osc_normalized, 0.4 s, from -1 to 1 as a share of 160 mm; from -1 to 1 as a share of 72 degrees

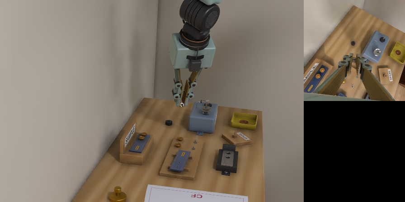R 590 -337 990, 14 -39 -91, -92 -39 2, 11. Camera 417 1122 1507, 17 -92 -34, -98 -20 5

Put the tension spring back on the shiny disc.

[-0.035, -0.066, 0.034, 0.076, 0.029, 0.001, 0.90]
